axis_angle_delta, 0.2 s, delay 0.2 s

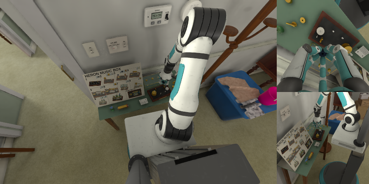R 476 -160 121, 0 0 -100, 17 98 0, 22, tips 0 -19 146, 17 -6 146, 11 15 146, -11 16 147, -19 -6 146. Camera 6 172 915, 46 -10 -88, -21 -98 0

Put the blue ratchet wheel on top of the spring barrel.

position: -4.7 7.4 1.2; rotation: 0.03 0.01 1.00 12.1; gripper: 0.7; thumb: 0.0 0.7 -0.3; index: -0.7 0.3 -0.4; middle: -0.5 -0.6 -0.4; ring: 0.6 -0.8 -0.4; little: 0.8 0.3 -0.4
